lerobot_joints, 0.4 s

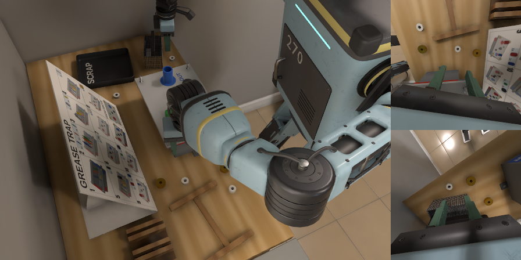R joints 73 75 -75 113 79 -82 47, 380 -403 946, 0 0 -100, 16 99 0, 40. L joints 105 25 -105 100 91 -76 -24, 436 87 981, 1 0 -100, 99 -15 0, 46. Torso joints 506. Base. Camera 559 524 1705, -19 -55 -81, -96 26 5
{"right_j1.pos": 73.1, "right_j2.pos": 74.6, "right_j3.pos": -75.0, "right_j4.pos": 112.5, "right_j5.pos": 78.9, "right_j6.pos": -82.2, "right_j7.pos": 47.1, "right_grip.pos": 37, "left_j1.pos": 104.6, "left_j2.pos": 25.0, "left_j3.pos": -105.2, "left_j4.pos": 100.5, "left_j5.pos": 91.0, "left_j6.pos": -76.2, "left_j7.pos": -23.5, "left_grip.pos": 42, "t1.pos": 505.6, "forward.pos": 0.0, "left.pos": 0.0, "turn_left.pos": 0.0}

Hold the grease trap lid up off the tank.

{"right_j1.pos": 83.1, "right_j2.pos": 68.1, "right_j3.pos": -74.0, "right_j4.pos": 108.7, "right_j5.pos": 83.7, "right_j6.pos": -91.8, "right_j7.pos": 42.2, "right_grip.pos": 37, "left_j1.pos": 109.4, "left_j2.pos": 9.7, "left_j3.pos": -99.5, "left_j4.pos": 92.6, "left_j5.pos": 98.4, "left_j6.pos": -82.0, "left_j7.pos": -8.6, "left_grip.pos": 42, "t1.pos": 505.4, "forward.pos": -0.1, "left.pos": -0.2, "turn_left.pos": 0.0}
